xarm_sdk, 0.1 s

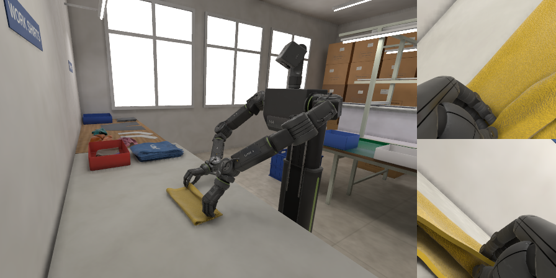R 597 -147 24, 61 8 -79, 78 9 62, 0, tips 15 36 103, 19 50 106, 4 47 105, -10 42 102, -23 44 92. L 603 102 22, -14 1 -99, -99 5 14, 1, tips 12 -37 102, 17 -50 105, 3 -51 105, -10 -45 102, -23 -47 92. Base. Camera 990 730 514, -49 -84 -24, -87 50 3
right.set_servo_cartesian([596.7, -147.0, 23.6, 142.0, -0.2, 96.8])
right.set_gripper_position(2)
right.move_thumb(14.7, 35.8, 103.4)
right.move_index(18.8, 49.6, 106.0)
right.move_middle(3.8, 47.5, 105.0)
right.move_ring(-10.4, 42.0, 102.4)
right.move_little(-22.8, 43.9, 91.8)
left.set_servo_cartesian([603.0, 102.0, 22.3, 172.0, 0.2, -93.0])
left.set_gripper_position(15)
left.move_thumb(12.1, -36.5, 102.1)
left.move_index(17.5, -50.0, 104.9)
left.move_middle(2.7, -51.1, 105.2)
left.move_ring(-10.5, -44.7, 102.0)
left.move_little(-23.3, -47.0, 91.7)
base.move(0.0, 0.0, 0.0)

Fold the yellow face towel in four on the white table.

right.set_servo_cartesian([598.3, -147.2, 23.1, 142.1, -0.2, 96.8])
right.set_gripper_position(0)
right.move_thumb(15.5, 52.9, 95.6)
right.move_index(17.2, 36.0, 100.6)
right.move_middle(3.9, 42.4, 102.6)
right.move_ring(-10.4, 42.8, 102.4)
right.move_little(-22.8, 44.7, 91.8)
left.set_servo_cartesian([603.2, 101.7, 21.9, 172.0, 0.2, -93.0])
left.set_gripper_position(0)
left.move_thumb(14.6, -48.4, 96.6)
left.move_index(17.0, -39.5, 100.9)
left.move_middle(3.2, -44.9, 102.5)
left.move_little(-23.3, -47.5, 91.7)
base.move(0.0, -0.1, 0.0)
